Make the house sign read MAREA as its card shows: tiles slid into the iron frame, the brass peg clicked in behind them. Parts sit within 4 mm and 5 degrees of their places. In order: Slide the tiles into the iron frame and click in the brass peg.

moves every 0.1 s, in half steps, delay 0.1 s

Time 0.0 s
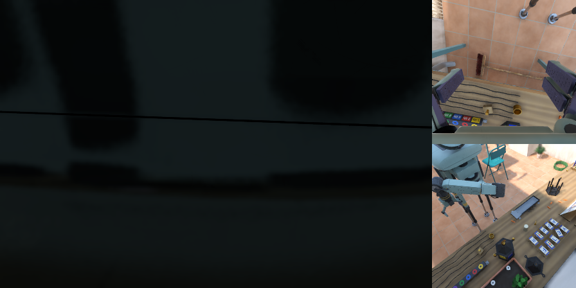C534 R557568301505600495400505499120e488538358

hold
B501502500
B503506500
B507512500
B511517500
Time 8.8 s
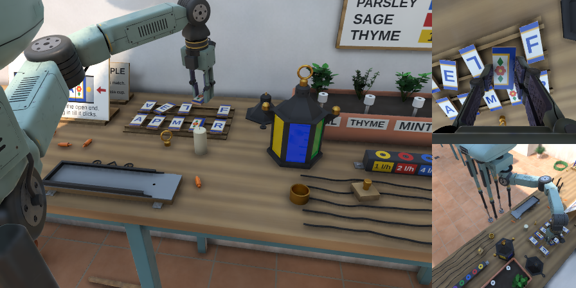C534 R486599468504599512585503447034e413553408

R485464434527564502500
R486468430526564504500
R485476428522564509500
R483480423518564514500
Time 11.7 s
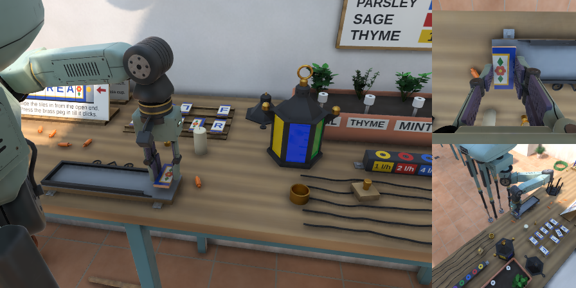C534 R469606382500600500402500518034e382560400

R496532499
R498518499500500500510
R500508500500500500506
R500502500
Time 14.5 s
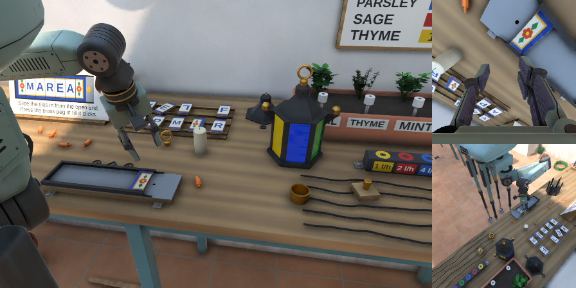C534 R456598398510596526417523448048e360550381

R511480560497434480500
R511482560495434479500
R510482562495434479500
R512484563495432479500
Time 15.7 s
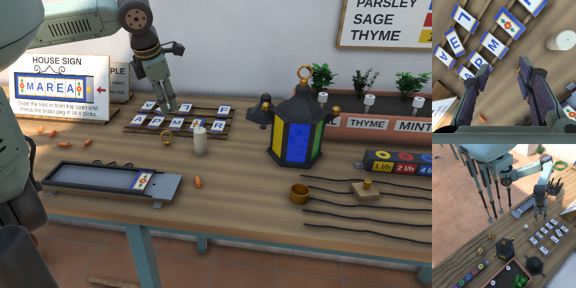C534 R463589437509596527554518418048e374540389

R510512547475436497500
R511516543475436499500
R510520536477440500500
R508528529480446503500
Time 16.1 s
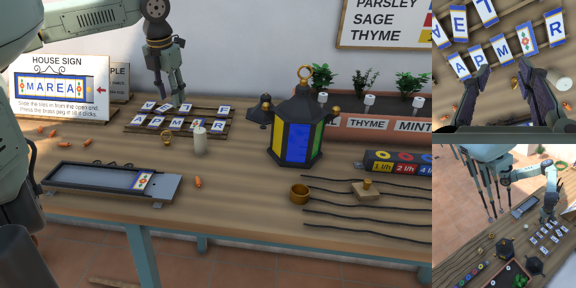C534 R466591447503599511587503450048e385541396

R505532521486452503500
R504534512493462502500
R500520504497480501500
hold
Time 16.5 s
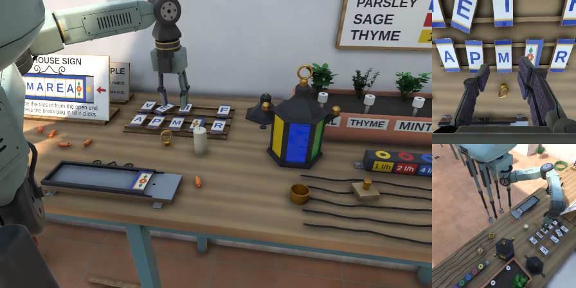C534 R467598452500600500599500483048e393543400

R500500500
hold
R500504500
R500522500
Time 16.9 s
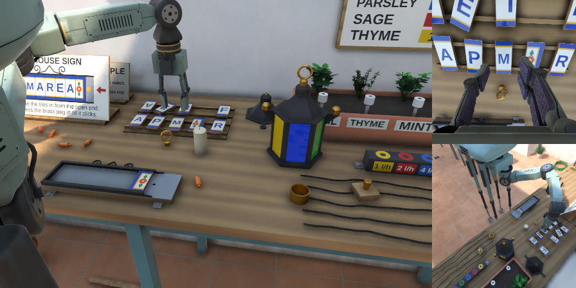C534 R467599452500600500599500486048e393543401

R499542502
R499550502
R500546500
R501536498
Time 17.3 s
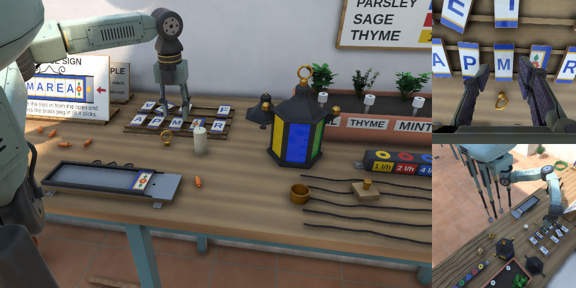C534 R467607452500600500599500486048e392547401

R500528500
R500518500
R500512500
hold
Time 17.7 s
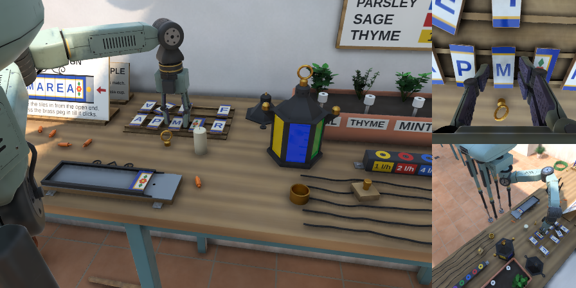C534 R467612452500600500599500485048e392549402

R500502500
R500500500500500500480
hold
hold
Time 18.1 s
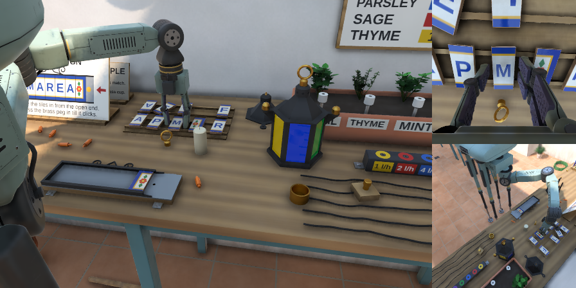C534 R467613452500600500599500485045e392550402

hold
hold
hold
hold
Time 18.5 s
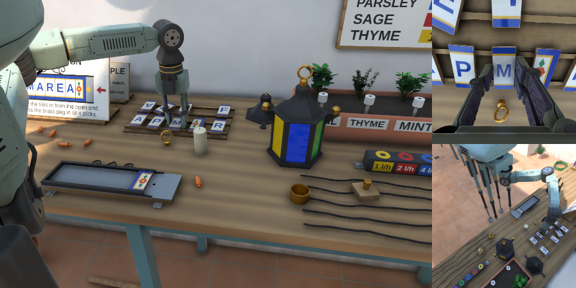C534 R467613452500600500599500485035e392550402

R500500500500500500490
hold
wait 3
R500486500
R500472500
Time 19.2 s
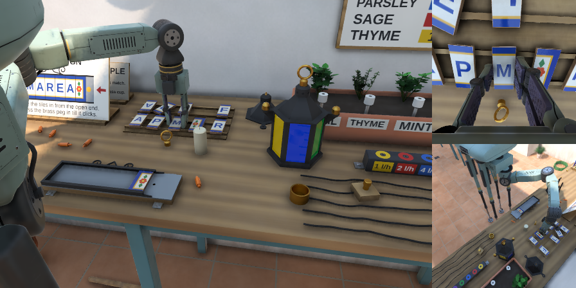C534 R467613452500600500599500485034e392550402

R499454497
R500440496503500499500
R501420487510500495500
R502404473517500494500e470458471
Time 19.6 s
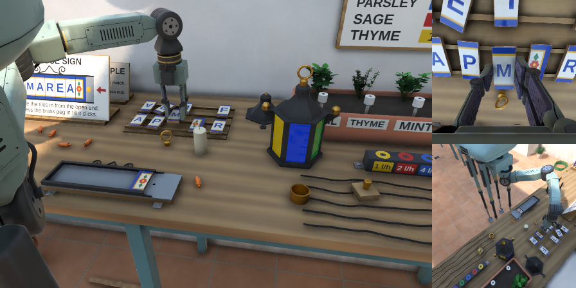C534 R467604452500600501599500485034e392545401

R506404446528500489500e446478466
R507416421535502486500e429498462
R505442399534502485500e430512464
R504470384524502488500e441508464
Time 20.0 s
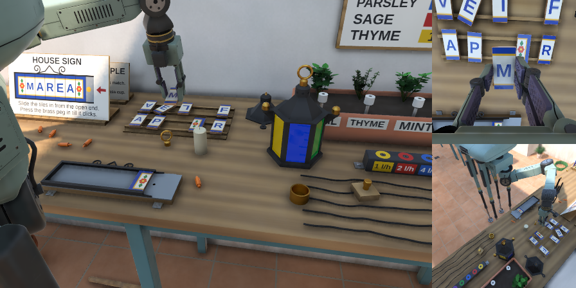C534 R468585441507598520599496485034e381540394

R504500379509502493500e460500472
R504522377497502497500e473500481
R503538377493502497500e483504489
R501552380489502500500
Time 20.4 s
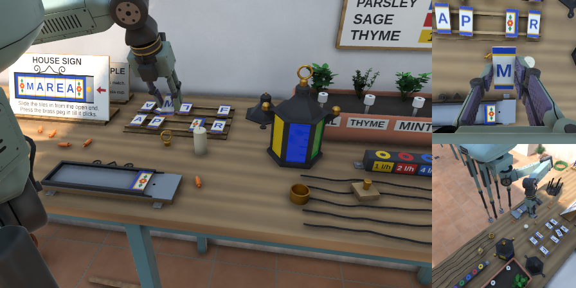C534 R469583417514594531598491483034e372540387

R501564387484502502500
R502570396478502507500
R500572410469502514500
R499566429465502519500
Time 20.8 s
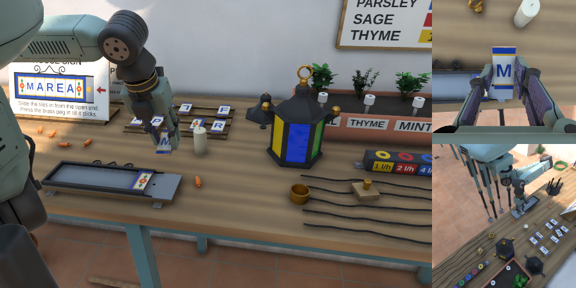C534 R469595393512597522598491482034e371541388

R499558452469502518500
R499544474478500513500
R500526489489500506500
hold
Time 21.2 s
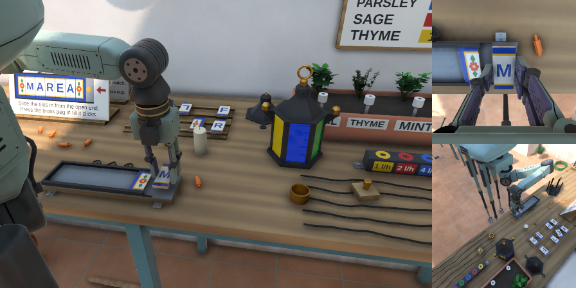C534 R469607382501600502598499482034e379544394

hold
hold
R501510503
R501518503
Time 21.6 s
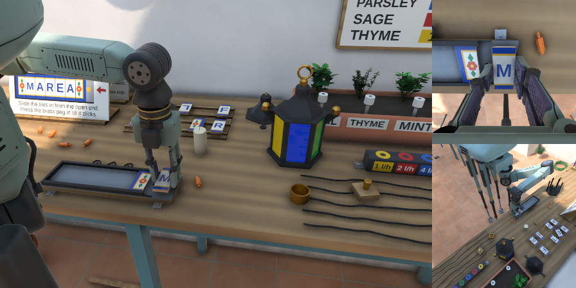C534 R469608381500600500598500482034e379544394

R501518503
R500514500500500500510
R500506500500500500506
R500502500
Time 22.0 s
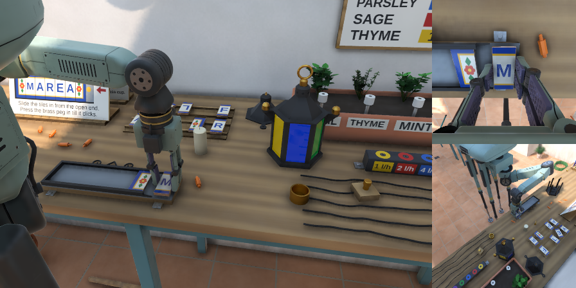C534 R469612382500600500598500482036e380546395

R500500500500500500500
R498500499
R489500502e487510495
R474500505
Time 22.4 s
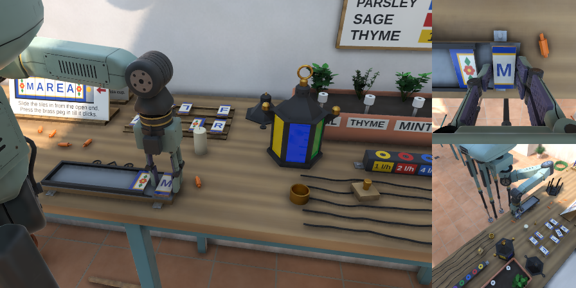C534 R469612382500600500598500482041e379546395

R453500510
R437500512
R436500510
R450500508
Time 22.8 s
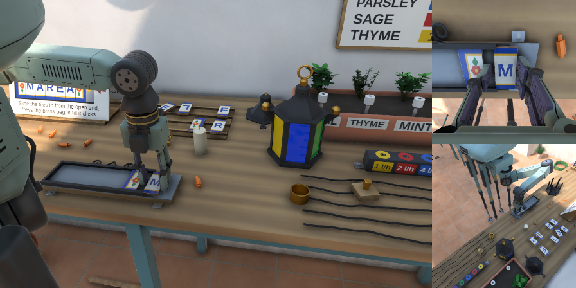C534 R460612383500600500598500482041e370548389

R473500504
R489500502
hold
hold
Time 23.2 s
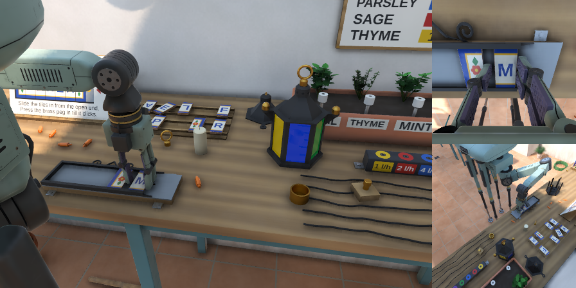C534 R453612384500600500598500482041e362550383

hold
R502488501
R501474503502500501507
R499464515510500495500
R493458534523500492500
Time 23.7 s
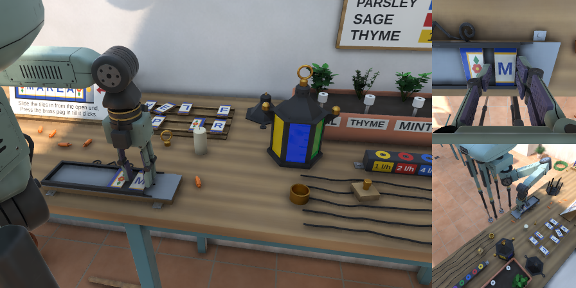C534 R453609385500600501598500482041e363549383

R485460561535500488500
R481462589541500488500e458510458
R474470606533498493500
R472476616520498499500
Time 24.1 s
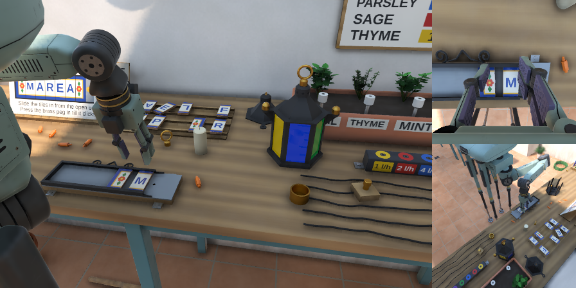C534 R450601397507597523598497482048e356548375

R469482619510498502500
R469486619507498505500
R471492620505498504500
R470498621505498504500
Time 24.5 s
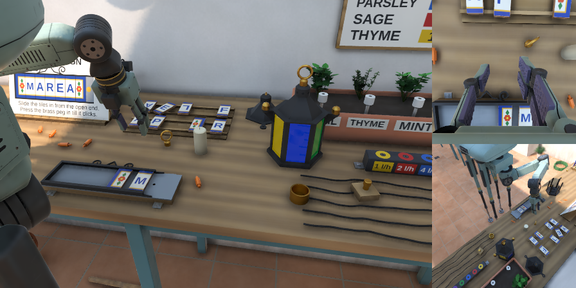C534 R444597421506595532599499483048e355550374

R471504615505498504500
R475508604506500502500
R482516581506500502500
R485524561
